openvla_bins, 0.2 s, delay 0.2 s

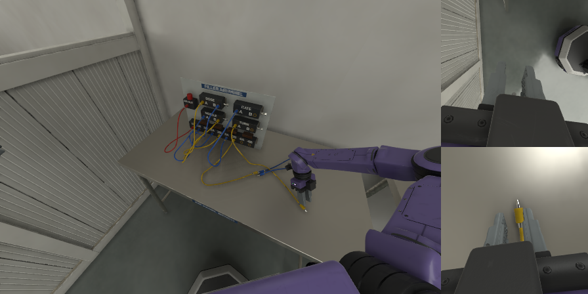R 378 237 660, 26 92 29, -88 34 -33, 25. L -649 9 420, 15 50 85, 83 40 -39, 25. Base. Head -11 46. Camera 691, 0 -70 -72

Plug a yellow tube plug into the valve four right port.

126 134 132 125 130 130 67 128 128 128 128 128 128 67 128 128 128 128 128
